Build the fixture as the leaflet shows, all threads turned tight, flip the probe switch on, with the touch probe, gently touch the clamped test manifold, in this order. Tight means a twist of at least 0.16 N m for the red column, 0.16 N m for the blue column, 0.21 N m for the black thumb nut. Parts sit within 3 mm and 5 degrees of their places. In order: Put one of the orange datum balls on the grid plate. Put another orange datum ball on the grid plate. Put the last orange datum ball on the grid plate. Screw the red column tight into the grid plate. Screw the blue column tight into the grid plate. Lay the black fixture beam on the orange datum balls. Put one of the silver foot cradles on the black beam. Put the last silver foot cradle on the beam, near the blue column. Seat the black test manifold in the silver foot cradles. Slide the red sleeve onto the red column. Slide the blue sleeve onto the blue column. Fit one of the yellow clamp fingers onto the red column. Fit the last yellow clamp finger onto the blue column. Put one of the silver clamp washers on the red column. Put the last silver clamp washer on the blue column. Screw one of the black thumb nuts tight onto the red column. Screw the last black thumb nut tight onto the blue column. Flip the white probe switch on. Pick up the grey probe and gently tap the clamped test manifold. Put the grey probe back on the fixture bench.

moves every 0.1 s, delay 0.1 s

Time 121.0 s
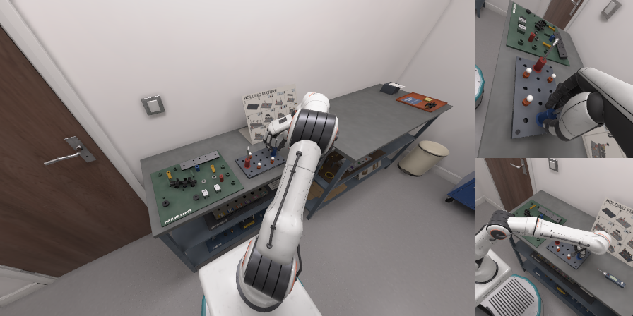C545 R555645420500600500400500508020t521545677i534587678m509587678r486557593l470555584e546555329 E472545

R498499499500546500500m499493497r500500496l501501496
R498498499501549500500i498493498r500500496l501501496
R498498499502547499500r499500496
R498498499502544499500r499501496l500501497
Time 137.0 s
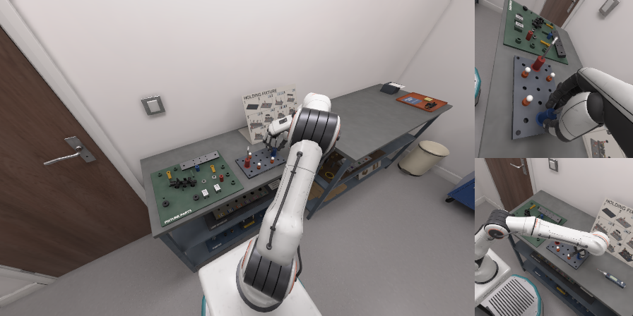C545 R554645420500600502400500505022t522544677i534587678m509588678r486557594l470555584e547556331 E472545

R500500499498503500500t500505499i499497499m500500499r500501499
R500500498499521500500t501512497i499496498m500499499r500501497l500501497
R500499498500539500500t501516496i498493498m500497498r500500496l501501496
R499498498501547500500t502515496i498492498m499495498r500500496
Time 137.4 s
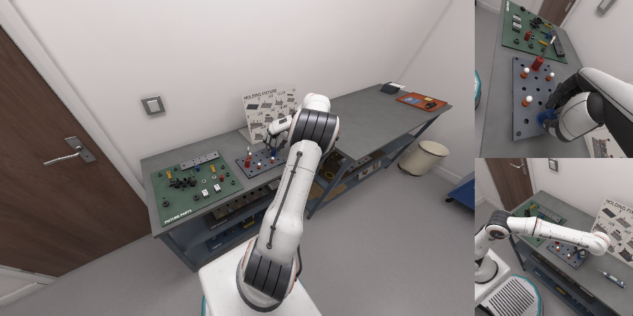C545 R554646420500600499403500524020t520545676i534585678m509586677r486557592l470556583e545551325 E472545

R499498499501548499500r500500496l501501496
R499498499501547499500t503514496m499495498r500500496
R499498499502544499500r500501496l501501497
R499498499502536499500t503515496r500501496l500501497
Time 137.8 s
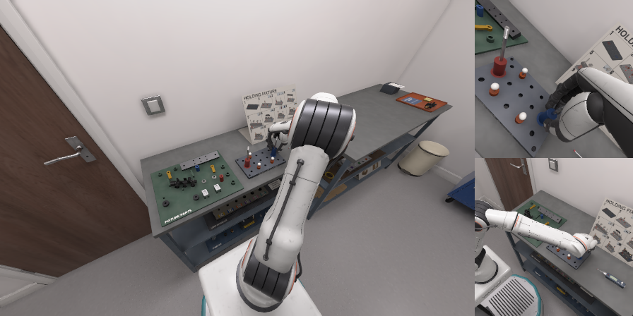C545 R554646420499600498435501576019t520545676i533585678m508585677r486557587l470557579e540542313 E472545

R499498499502529498500
R499498499501526498500i499492497r499501496l500501497
R499498499501525498500
R499499500501521499500r499501497l500501497
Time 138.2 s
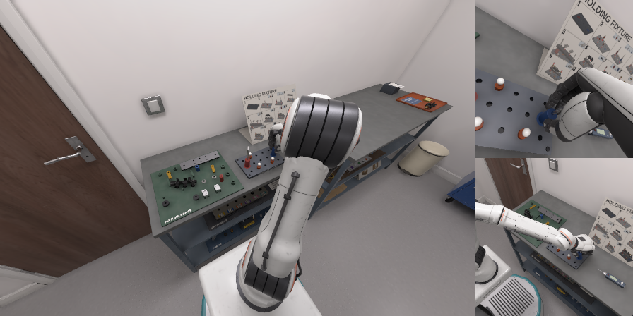C545 R554646420499600499479501598019t520545676i534585678m508585677r486558583l470558575e533537303 E472545

R499498500501518499500
R499498500500516499500r500502498l500501498
R499498500500516499500
R499498500500516499500
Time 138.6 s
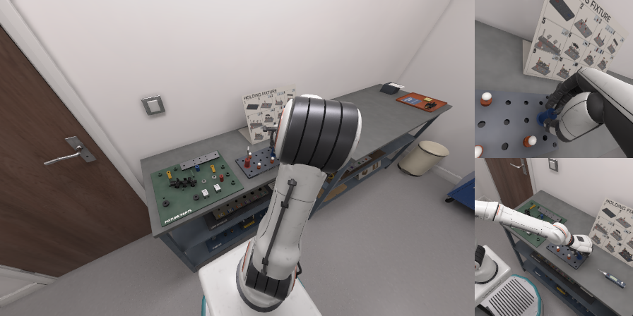C545 R554646420499600499511501599019t520545676i534585678m508585677r486560580l469559572e529535299 E472545

R498499500500516499500
R498499500500516499500
R498498500500516499500
R498499500500516499500
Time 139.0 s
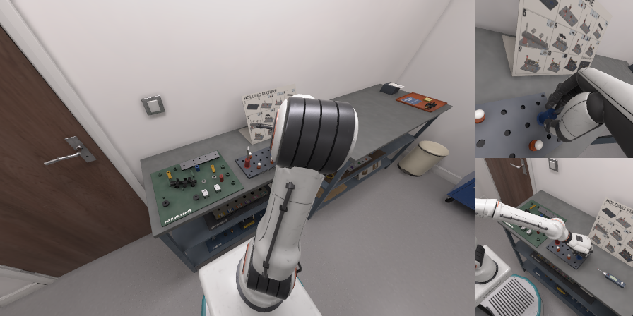C545 R554646420499600500532501595019t520545676i534585678m508585677r486560580l469560572e527534298 E472545

R498499500500516499500
R499499500500517499500t505515496r499501499
R499499500500519499500
R499499500499525499500
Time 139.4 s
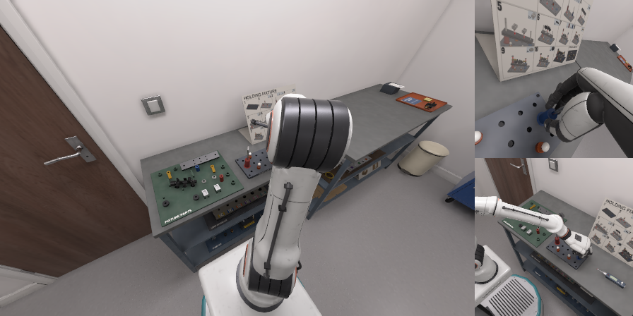C545 R554646420499600500555500584019t520545676i534585678m508585677r486560580l469560572e526535299 E472545

R499499501499532499500
R499499501499538499500
R499499501499543499500
R500499501499547499500
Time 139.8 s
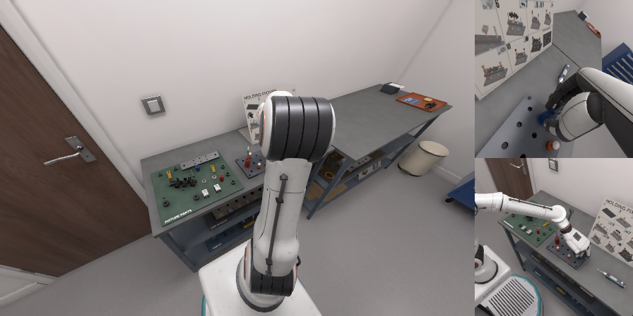C545 R554646420499600500586501550019t520545676i534585678m508585677r485561579l469560572e523537306 E472545

R500499500499548499500
R500499500499548499500
R500499500498549499500
R501499500498549500500
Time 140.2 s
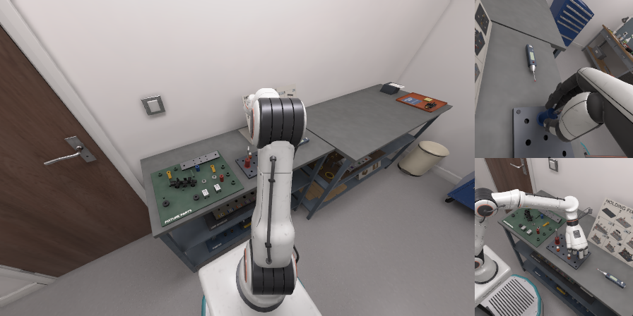C545 R554646420500600501598501481019t521545676i534585678m508585677r485561579l469560572e521546323 E472545

R501499500499549500500
R501499499499548500500
R502499499499547501500
R501499499500539501500
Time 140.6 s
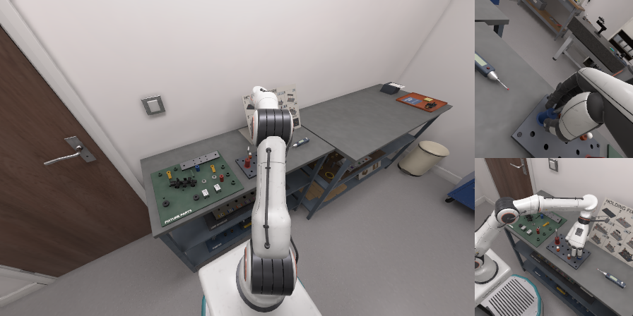C545 R554646420501600500559500419019t521545676i534585678m508585677r485561579l469560572e525562342 E472545

R501499498500521501500
hold
hold
R501499498500500500500t504512497m500497499
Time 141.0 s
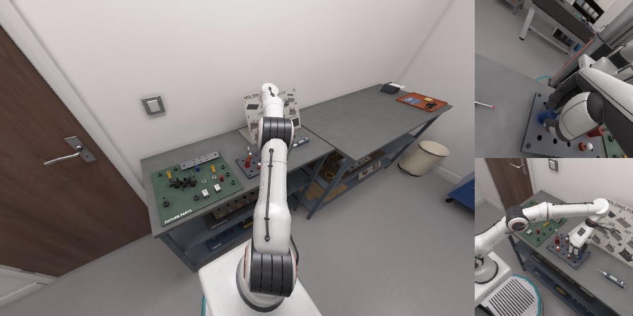C545 R554646420500600500527500404019t521545676i534585678m508585677r485561579l469560572e529571348 E472545

R501499498500501500500t502505499i499497499m500499500
R501498498500502500500t500499500i500501500m500501500
R501499499500499500500t500499500
R500499499500482500500t500499500i500502500m500502500
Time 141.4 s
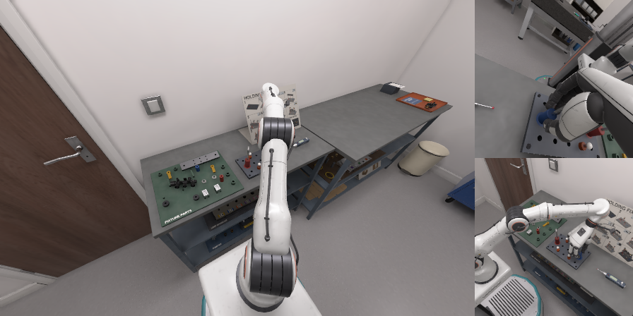C545 R554646420500600500525500403021t520544677i534586678m508586677r485561579l469560572e530571348 E472545

R500498499500463500500t501498500i500503500m500503500
R499498498500454500500t500497500i500504500m500503500
R499498499501452500500
R498498499501452500500
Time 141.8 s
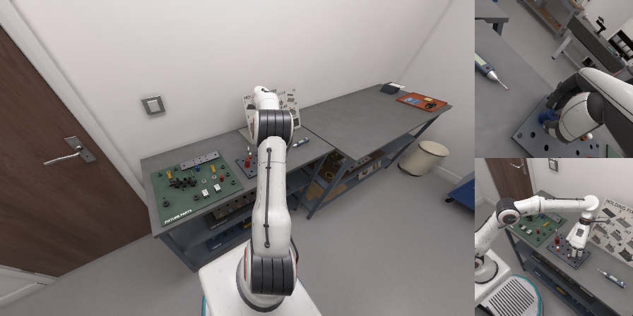C545 R555646420499600499579500438028t521541677i534590678m508590677r485561579l469560572e523556337 E472545

R498497499501453499500t500501500i500502500m500501500r501498505l500498505
R498497499501452499500m501502500
R499498498501452500500t501501500r501498510l500497508
R499498498502452501500m501501501r500499507l500500505
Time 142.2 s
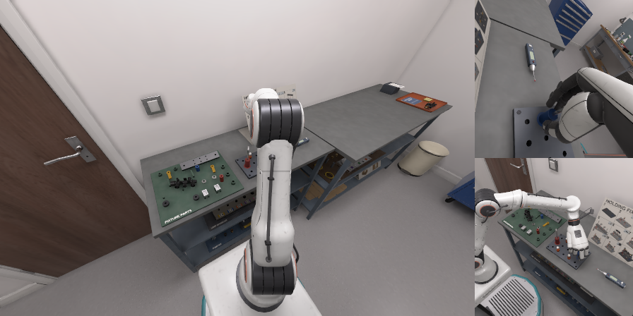C545 R554646421500600499600500498029t521541677i534592678m509591677r486559584l468558576e521546323 E472545

R499498498502453501500r500500505l500501504
R499498498502457500500r499500503l501500502
R500498498502462500500r499500503l501500502
R500498498502466501500
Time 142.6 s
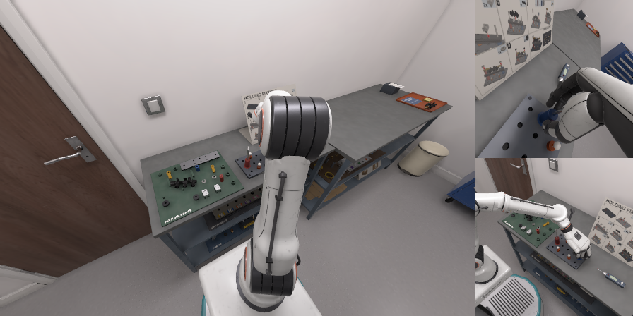C545 R554646421500600499574501567029t521541677i534592678m509592678r486558591l469557582e524536303 E472545

R500498498502474501500r500499502l501499502
R501498499501481501500
R501498499501483501500
R501498499501484501500l501499501
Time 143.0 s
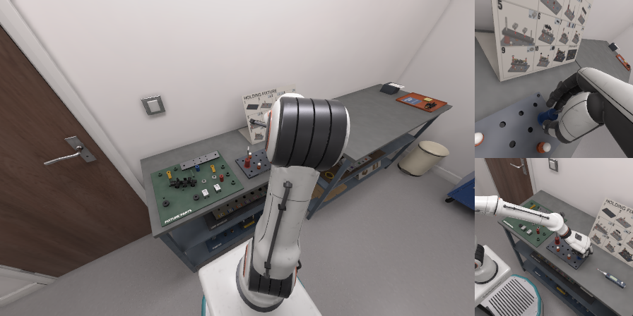C545 R554646420500600499550501587029t521541677i534592678m509592678r486557593l470556584e526535299 E472545

R501499499501484500500
R501499499501483500500
R501499499501484501500
R501499499501484501500
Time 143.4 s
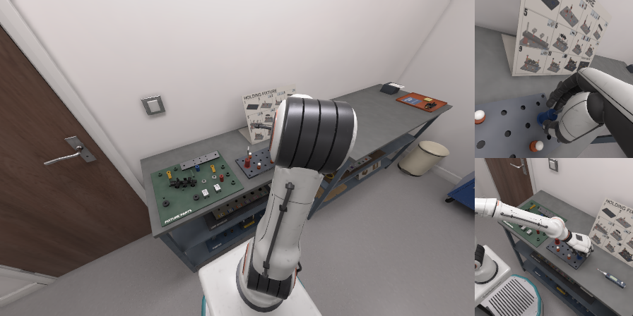C545 R554646420501600500524500597029t521541677i534592678m509592678r486557594l470555584e528535298 E472545

R501499499500484501500
R500499499500484501500
R500499499500484501500
R500499499500482501500
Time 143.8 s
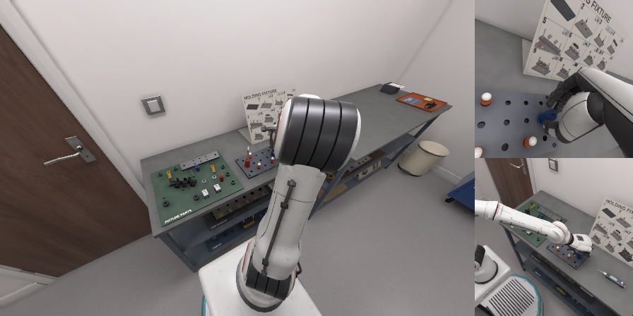C545 R554646420501600499502501600029t521541677i534592678m509592678r486557594l470555584e529535299 E472545

R500499499500479501500
R500499500501477501500
R500499499501476502500
R501499499500471502500
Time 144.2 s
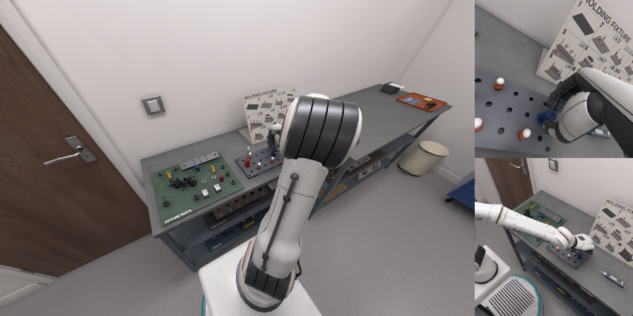C545 R554645420501600500466500594029t521541677i534592678m509592678r486557594l470555584e534537304 E472545

R500499499499465501500
R500500500499460501500
R500500500499456502500
R501500499499453502500t500504500i500496500m500496500
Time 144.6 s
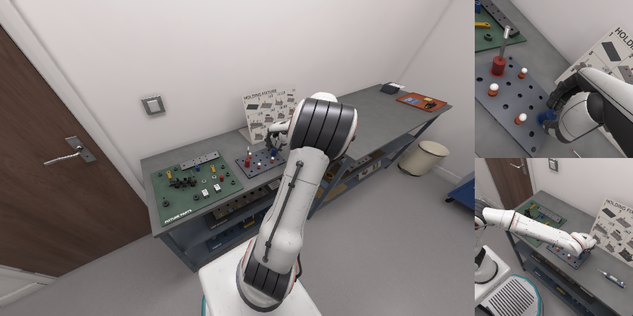C545 R554645420502600501419501558029t521541677i534592678m509592678r486557594l470555584e542545317 E472545

R501500499499452502500t500505500i500495500m500494500
R500500499498458501500i500495500
R500500499498476501500t500499500i500495500m500494500
R499500499498492501500i500494500m500499500
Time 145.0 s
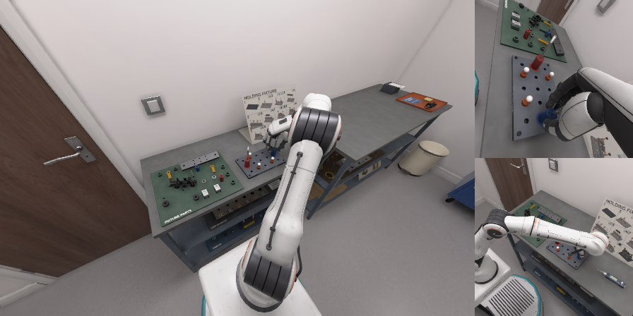C545 R555646420501600502400501505022t522544677i534587678m509586678r486557594l470555584e547556331 E472545

R499500498498498501500t500508498i499496499m500497498r500500499l500500499
R500499498499499500500t501520494i498493497m499493496r500500496l500501497
R500499499499498500500t503530490i497490495m499488494l501500496
R499499499500504500500i498488496r500500496l501501496
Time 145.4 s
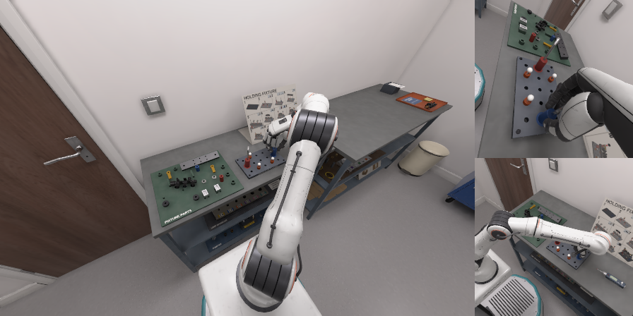C545 R555646420500600500400500501018t521546676i534586678m509585677r486557591l470556582e547558333 E472545

R499499499500524500500i498488496r500500496l501501496
R499498499500541500500r500500496
R498498499501548500500r500501496l500501497
R498498499501548499500r500501496l500501497
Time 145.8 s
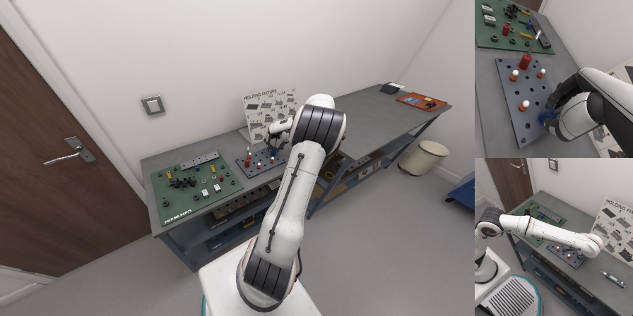C545 R554646420500600499409501542018t522546676i534586678m509585677r486557587l470557578e545551325 E472545

R498498499501546499500
R499499499502543499500i498488496r500501496l500501497
R499498499502536499500
R498498499502529499500
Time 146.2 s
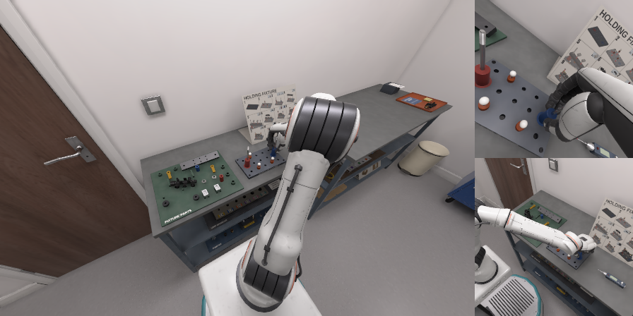C545 R554646420499600499461501592018t521546676i534585678m509585677r486558582l469559574e535538307 E472545

R498499500501526498500r499502498l500501498
R499499500500524498500
R499499500501521499500
R499499500501518499500r500502499
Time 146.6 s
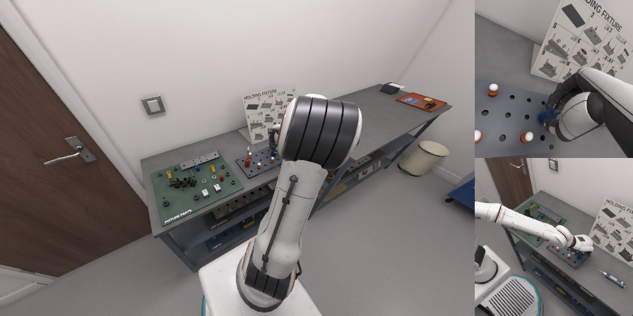C545 R554646420499600499493501600018t521546676i534585678m509585677r486560580l469560572e532536301 E472545

R499499500500516499500
R498499500500515499500
R498499500500516499500
R498499500500516499500
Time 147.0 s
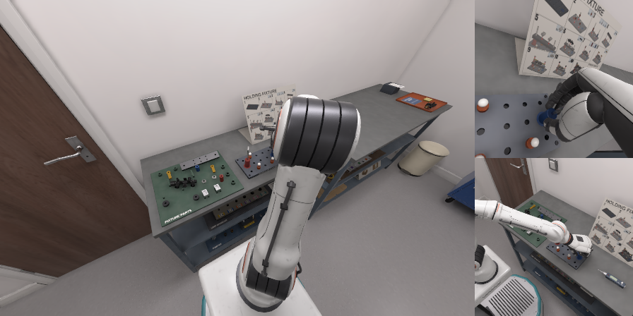C545 R554646420499600500521501598018t521546676i534585678m509585677r486561579l469560572e528535298 E472545

R499499500500516499500
R498499500500516499500
R498499501500516499500
R499499501500516499500
